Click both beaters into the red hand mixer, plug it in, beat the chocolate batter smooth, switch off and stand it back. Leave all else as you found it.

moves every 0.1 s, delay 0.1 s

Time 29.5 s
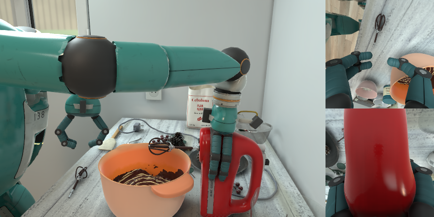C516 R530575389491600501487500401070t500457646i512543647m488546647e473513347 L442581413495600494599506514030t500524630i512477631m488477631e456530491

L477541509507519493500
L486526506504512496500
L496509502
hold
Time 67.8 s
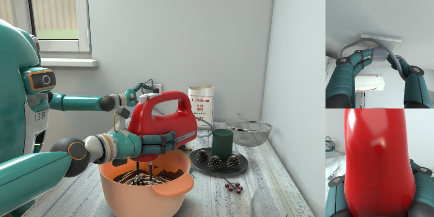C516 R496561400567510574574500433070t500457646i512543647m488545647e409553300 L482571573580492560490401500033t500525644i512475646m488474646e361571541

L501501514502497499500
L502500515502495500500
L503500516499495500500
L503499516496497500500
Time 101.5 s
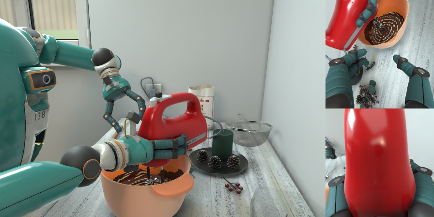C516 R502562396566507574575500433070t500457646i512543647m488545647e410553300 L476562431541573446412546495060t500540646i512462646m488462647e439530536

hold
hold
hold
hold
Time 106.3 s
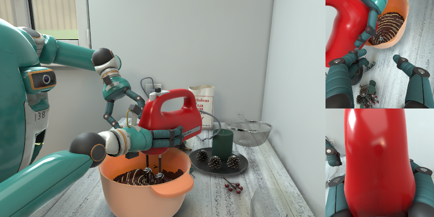C516 R498562412566509574575500433070t500457646i512543647m488545647e410570315 L476562431541573446412546495060t500540646i512462646m488462647e439530536

R482498496e480505499
R482498493501500499500
R483498490
R485498488501500499500
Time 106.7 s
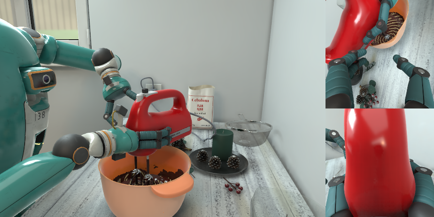C516 R491562409567508574574500433070t500457646i512543647m488545647e402571313 L476562431541573446412546495060t500540646i512462646m488462647e439530536

R486499486
R488499485
R489498483501500499500
R492497483
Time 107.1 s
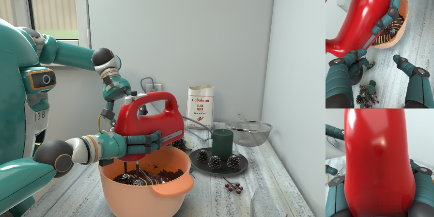C516 R486562402567507574574500433070t500457646i512543647m488545647e395565306 L476562431541573446412546495060t500540646i512462646m488462647e439530536

R495498483
R499498483501500499500
R502498483
R506498485
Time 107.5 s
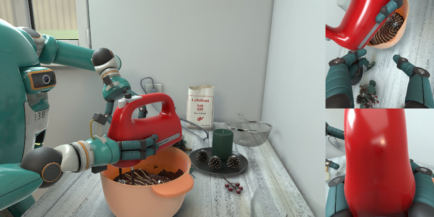C516 R486562395567507574574500433070t500457646i512543647m488545647e393556299 L476562431541573446412546495060t500540646i512462646m488462647e439530536

R509497487
R513498490
R516498494
R520497499
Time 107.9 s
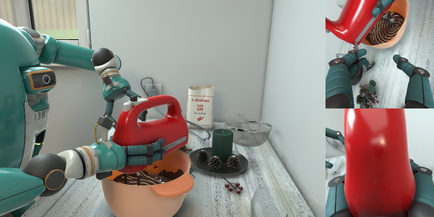C516 R492562390567506574574500433070t500457646i512543647m488545647e398549296 L476562431541573446412546495060t500540646i512462646m488462647e439530536

R522497504500500500500
R523498510
R522498515499500500500
R520498519
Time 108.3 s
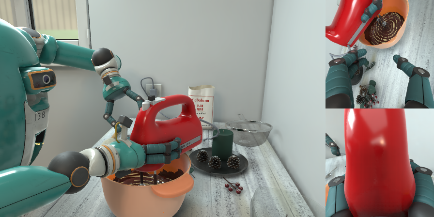C516 R501562394567507574574500433070t500457646i512543647m488545647e408552299 L476562431541573446412546495060t500540646i512462646m488462647e439530536

R516498522500500500500
R510498524500500501500
R506497524
R500497521499501500500
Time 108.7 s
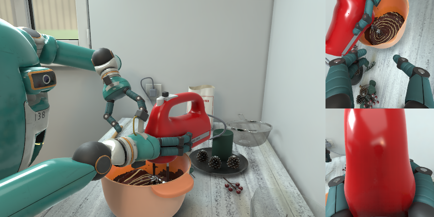C516 R506562406566509574575500433070t500457646i512543647m488545647e415561308 L476562431541573446412546495060t500540646i512462646m488462647e439530536

R495498518
R491498515
R488498512
R485498507
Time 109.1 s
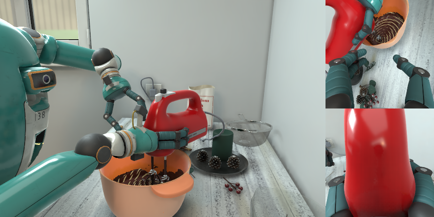C516 R502562412567510574574500433070t500457646i512543647m488545647e413570316 L476562431541573446412546495060t500540646i512462646m488462647e439530536

R483498503
R482498500501499499500
R482498497
R482498494501500499500
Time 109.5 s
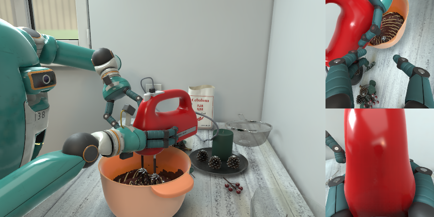C516 R496563411566509574575500433070t500457646i512543647m488545647e406571315 L476562431541573446412546495060t500540646i512462646m488462647e439530536

R483497491
R484498489
R485498487501500499500e482491488
R487498485e484488486
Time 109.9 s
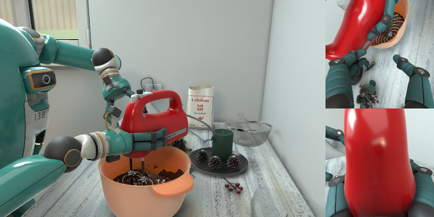C516 R488562406567508574574500433070t500457646i512543647m488545647e398569311 L476562431541573446412546495060t500540646i512462646m488462647e439530536

R489498484502499499500e487484483
R492498483e491481482
R495498482e493479482
R498497483e497478483
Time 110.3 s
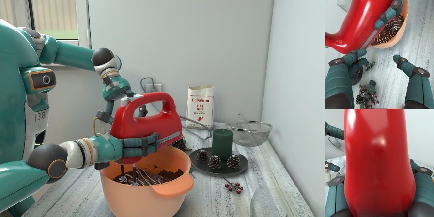C516 R485562399566507574575500433070t500457646i512543647m488545647e393561303 L476562431541573446412546495060t500540646i512462646m488462647e439530536

R501497483e500477485
R505499485e504479486
R508498487e508481489
R512499489
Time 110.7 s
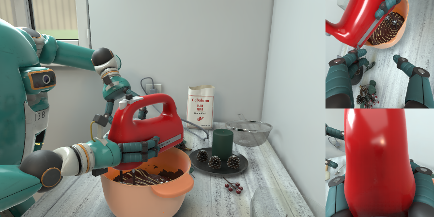C516 R487563392566507574575500433070t500457646i512543647m488545647e395552297 L476562431541573446412546495060t500540646i512462646m488462647e439530536

R516496493
R519498498
R521498503
R523497508
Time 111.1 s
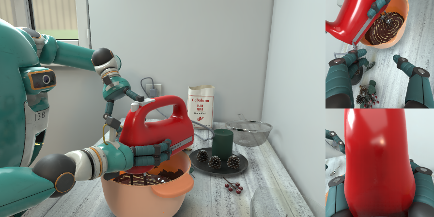C516 R495562391566506575575500433070t500457646i512543647m488545647e403548296 L476562431541573446412546495060t500540646i512462646m488462647e439530536

R523498513499501500500
R521498519e520520517
R517498522499500500500e520520519
R512497523e515523521
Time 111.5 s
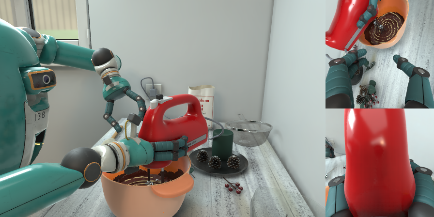C516 R505562400566508574575500433070t500457646i512543647m488545647e412556303 L476562431541573446412546495060t500540646i512462646m488462647e439530536

R506498524500500501500e510526523
R501497522e505524522
R496497519e500521520
R492499516e495518517
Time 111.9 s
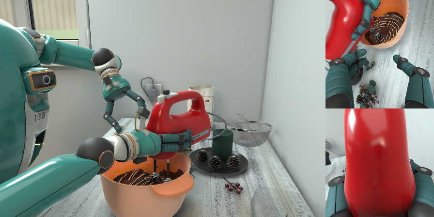C516 R506562408566509574575500433070t500457646i512543647m488545647e415566312 L476562431541573446412547495060t500540646i512462646m488462647e439530536

R488498512e492514513
R485497508e489511508
R483499505e487508504
R483498501
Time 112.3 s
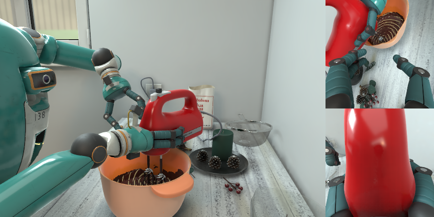C516 R500563412566509574574500433070t500457646i512543647m488545647e410571316 L476562431541573446412546495060t500540646i512462646m488462647e439530536

R484497498
R490498498
hold
R499498500
